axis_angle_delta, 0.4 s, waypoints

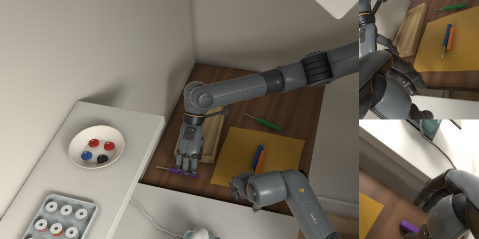R 637 16 58, -1 -1 -100, 5 100 -1, 44, tips 17 17 123, 26 77 125, 6 77 125, -15 77 121. L 437 147 119, -1 -1 -100, -61 79 0, 34, tips 16 -21 123, 26 -72 124, 6 -72 125, -15 -72 121. Base. Camera 289 951 1275, 27 -65 -71, -95 -31 -8

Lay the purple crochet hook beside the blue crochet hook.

right position: 0.2 0.1 0.0; rotation: 0.29 -0.19 0.94 1.3; gripper: 4.4; thumb: 0.0 0.0 0.0; index: 0.0 0.0 0.0; ring: 0.0 0.0 0.0
left position: 0.0 0.0 0.0; gripper: 3.4; thumb: 0.0 0.0 0.0; index: 0.0 0.1 0.0; middle: 0.0 0.1 0.0; ring: 0.0 0.0 0.0
base: 0.0 0.0 0.0
